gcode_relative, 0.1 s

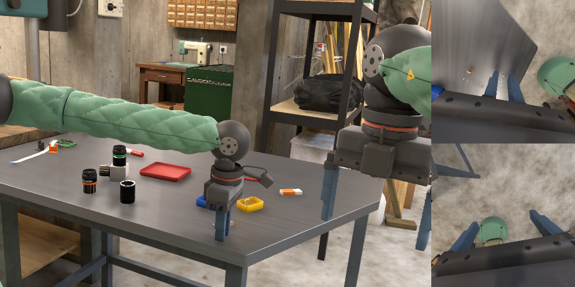R 692 -346 1030, 0 0 -100, 0 -100 0, 110. L 871 -7 832, -1 0 -100, -97 -25 1, 20. Camera 155 -450 1260, 80 54 -26, 57 -82 7

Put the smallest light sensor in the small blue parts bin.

T2 G91 G1 X0.0 Y0.1 Z-1.0 A0.0 B0.0 C0.0 S6.5
